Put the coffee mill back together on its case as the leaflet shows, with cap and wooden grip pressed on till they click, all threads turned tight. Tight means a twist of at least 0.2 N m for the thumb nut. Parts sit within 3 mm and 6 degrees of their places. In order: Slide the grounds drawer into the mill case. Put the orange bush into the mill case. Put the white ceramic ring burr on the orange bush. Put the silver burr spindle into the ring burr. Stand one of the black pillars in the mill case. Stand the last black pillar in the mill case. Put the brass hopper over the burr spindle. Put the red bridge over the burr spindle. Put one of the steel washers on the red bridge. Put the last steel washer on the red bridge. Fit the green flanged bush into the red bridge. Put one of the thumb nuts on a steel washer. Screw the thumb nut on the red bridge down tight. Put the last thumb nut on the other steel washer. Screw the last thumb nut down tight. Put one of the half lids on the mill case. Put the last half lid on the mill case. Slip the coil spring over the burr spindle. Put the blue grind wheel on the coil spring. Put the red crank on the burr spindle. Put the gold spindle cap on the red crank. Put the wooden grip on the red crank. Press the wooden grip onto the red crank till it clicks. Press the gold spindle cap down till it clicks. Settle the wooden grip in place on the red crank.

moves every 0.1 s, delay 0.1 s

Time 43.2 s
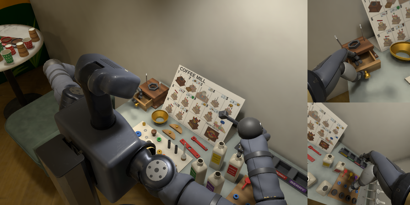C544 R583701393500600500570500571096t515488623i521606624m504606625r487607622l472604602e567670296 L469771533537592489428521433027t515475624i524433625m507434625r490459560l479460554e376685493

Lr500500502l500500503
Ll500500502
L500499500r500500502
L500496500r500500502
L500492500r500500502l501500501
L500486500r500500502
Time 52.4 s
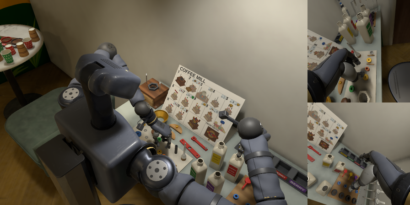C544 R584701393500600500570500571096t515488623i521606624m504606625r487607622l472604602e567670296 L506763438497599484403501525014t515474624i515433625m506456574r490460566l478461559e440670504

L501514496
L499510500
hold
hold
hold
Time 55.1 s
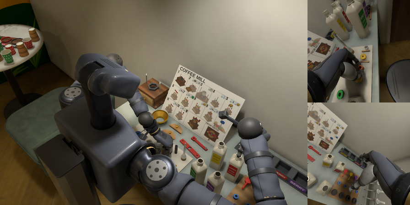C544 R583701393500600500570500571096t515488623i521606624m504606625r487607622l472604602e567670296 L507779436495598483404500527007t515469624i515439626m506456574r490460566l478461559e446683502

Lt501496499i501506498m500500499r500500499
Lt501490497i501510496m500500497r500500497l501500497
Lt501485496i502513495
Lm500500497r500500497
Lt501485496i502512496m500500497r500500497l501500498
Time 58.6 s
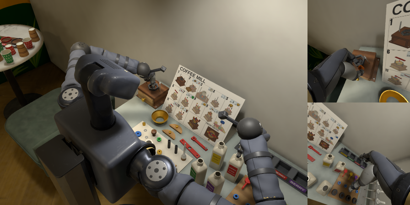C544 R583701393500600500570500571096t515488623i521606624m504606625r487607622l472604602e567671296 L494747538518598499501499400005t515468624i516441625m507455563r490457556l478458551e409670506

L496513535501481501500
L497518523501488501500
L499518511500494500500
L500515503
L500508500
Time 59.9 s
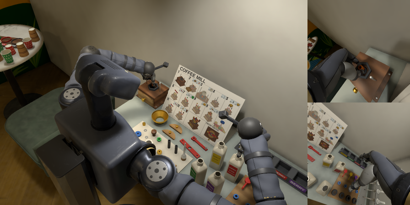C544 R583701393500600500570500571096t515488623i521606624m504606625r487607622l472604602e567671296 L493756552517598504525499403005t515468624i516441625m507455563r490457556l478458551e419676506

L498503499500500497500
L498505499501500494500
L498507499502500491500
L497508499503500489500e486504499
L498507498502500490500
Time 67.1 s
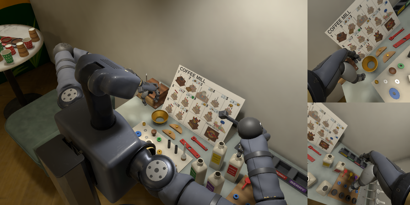C544 R583701393500600500570500571096t515488623i521606624m504606625r487607622l472604602e567671296 L490744495503600493410500457049t515484625i523420626m506420625r490460566l479461559e391668501

L497517449502535501500e508509503
L497517450502535500500e513506505
L497518450502535499500e518510505
L498518452502533499500e523506507
L497521457502530499500e527510505
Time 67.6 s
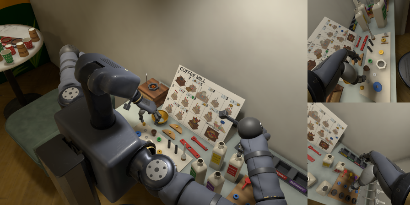C544 R583701393500600500570500571096t515488623i521606624m504606625r487607622l472604602e567670296 L488753468499600498402500520054t515488624i523419626m506419625r490460566l478461560e397672503

L498521466502524499500e523512505
L498523477501516500500e519515503
L499520487500509500500e513512502
L499516495e507508501
L499511499
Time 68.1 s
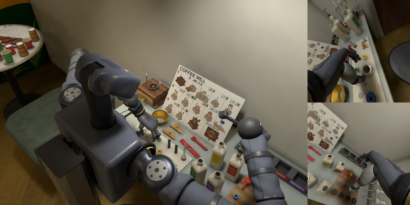C544 R583701393500600500570500571096t515488623i521606624m504606625r487607622l472604602e567670296 L488764454500600500414499551054t515488624i523418626m506419625r490460566l478461560e408678506

hold
hold
hold
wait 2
L500503500
L500508500
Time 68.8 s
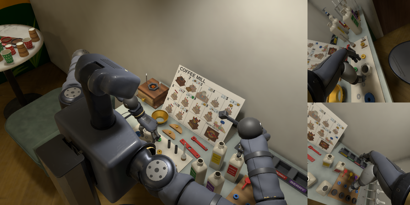C544 R583701393500600500570500571096t515488623i521606624m504606625r487607622l472604602e567671296 L488766454500600500414500551054t515488624i523418626m506419625r490460566l478461560e409680506

L500514500500501500500
L500518500
L500519500
L500516500
L500510500
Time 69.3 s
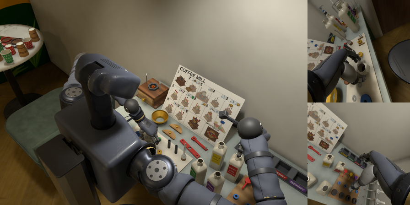C544 R583701393500600500570500571096t515488623i521606624m504606625r487607622l472604602e567671296 L488774454500600500414499551054t515488624i523418626m506419625r490460566l478461560e411684505

L500505500
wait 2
L500500500
hold
Lt500495500i500504500m500504500
Lt500494500i500505500m500505500
hold
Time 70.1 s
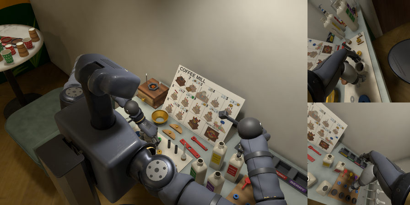C544 R583701393500600500570500571096t515488623i521606624m504606625r487607622l472604602e567671296 L488777454500600500414500551051t515486624i523420626m506420625r490460566l478461560e411687505

Lt500496500i500505500m500505500
Lt500497500i500502500m500502500
Lt501485497i500508498m500507498r500500498l501500498
Lt500497500i500502500m500501500r499500500l501500500
Lt500491498i500506499m500505499r500500498l500500498
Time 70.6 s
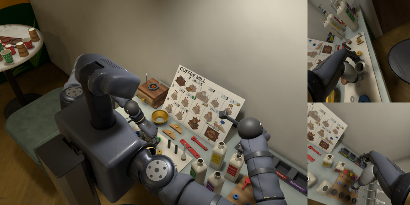C544 R583701393500600500570500571096t515488623i521606624m504606625r487607622l472604602e567671296 L488777454500600500414500551038t516479624i523426625m506426625r490460565l479461559e411687505

Lt501484496i499509498m500508498r500500497l500500497
Lt501485497i499508499
Lt501487498r500500497
Lt501490498i500506499m500506499r500500497l501499498
Lt501491498m500505499l501499498
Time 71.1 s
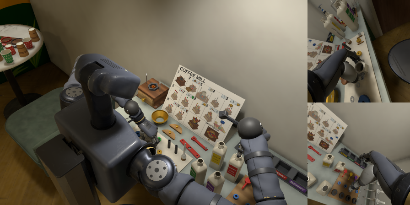C544 R583701393500600500570500571096t515488623i521606624m504606625r487607622l472604602e567671296 L488777454500600500414500551038t515479624i523427625m506427625r490460562l479461556e411687505

Lt500495499i500503499m500503499r500499497l501499498
L500497500t500496500i500502500m500502500l500499498
L500493500r500499499
L499487502t501492499i500503500r500499500
L498482506500499499500t501493499r500499500
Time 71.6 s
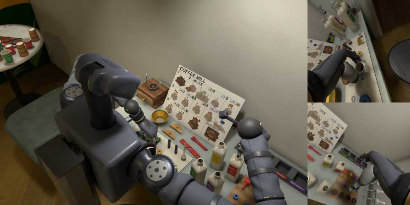C544 R583701393500600500570500571096t515488623i521606624m504606625r487607622l472604602e567671296 L488775454500600500414500551039t515480625i524427625m507426625r490459559l479459553e411686505

L495476517500496499500t501495499l500500501
L492472528500493500500t501497499i499502499r500500501l500501501e468482496
L490471539500491500500t500498500i499502500m500502500r500500502l500501502e458489491
L488473545499490500500m500501500r500501503l500501502
L490475550499489500500t500494499i500503500m500502499
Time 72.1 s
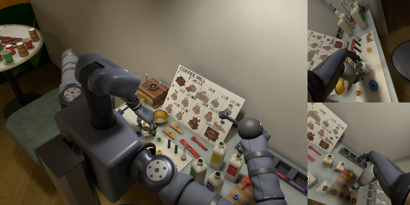C544 R583701393500600500570500571096t515488623i521606624m504606625r487607622l472604602e567671296 L484761468501600500409501542040t516481624i523427625m507427626r490459560l478460554e397678503

L493477551500488499500t500494499r499500500
L495479552500488500500t500495499
L497480553500488500500t500496500
L499482554500487500500t500497500r500500501
L501483554500487499500i500502500l501500501
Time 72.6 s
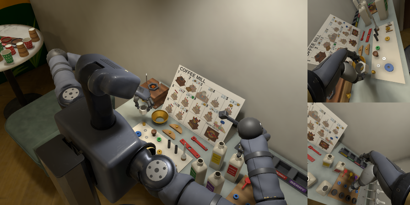C544 R583701393500600500570500571096t515488623i521606624m504606625r487607622l472604602e567671296 L480749496502600500402502521039t516481625i524427626m507427625r490459561l478460555e383674498

L504484554500487499500
L507484554501487500500r500500501l501500501e512494505
L511486554501488500500t500497499r500500501l500500501e518492508
L513489554501488499500m500501500r500500502
L515493554500487499500l500500501
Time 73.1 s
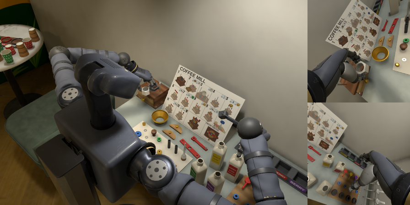C544 R583701393500600500570500571096t515488623i521606624m504606625r487607622l472604602e567670296 L484741525503600500400503497040t515481624i524427626m507427625r490459563l479460557e386671499

L517498552500487500500
L517506546501489500500t501495500m499502500
L516514539501491499500t501494500r500500499l501500499e531506508
L512523526501493499500i499503499r500500498
L507527514501496500500t500496499
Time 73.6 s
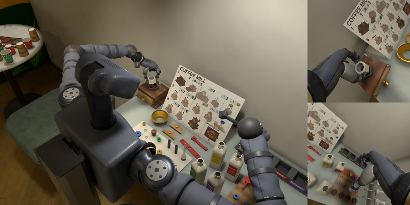C544 R583701393500600500570500571096t515488623i521606624m504606625r487607622l472604602e567671296 L492744549504600500403504477039t516481625i524427626m506427626r490459563l479460557e401673504

L502523506i500502499
L500516502t500497500
L500508499r500500501
Lt500494499i500503500m500503499r501500500
Lr500500499l500500499
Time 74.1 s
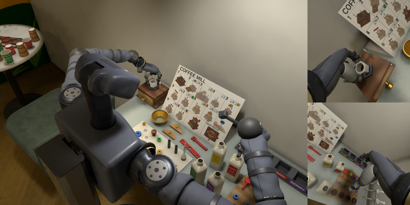C544 R583701393500600500570500571096t515488623i521606624m504606625r487607622l472604602e567671296 L493753552504600501403504475039t516481625i524427625m506427626r490459563l479460556e406678505

Lt500495499m500502499
Lt500496500
Lt500497500i499502500
Lr500500501l500500501
Lm500501500
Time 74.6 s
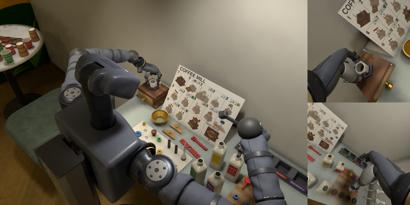C544 R583701393500600500570500571096t515488623i521606624m504606625r487607622l472604602e567671296 L493753552504600501403504475039t515481625i523427626m506427625r490459562l479460556e406678505

hold
Lt500497500r500500501l501500501
hold
L500500501499500501500r500500501l501500501
Lr500500501l500500501
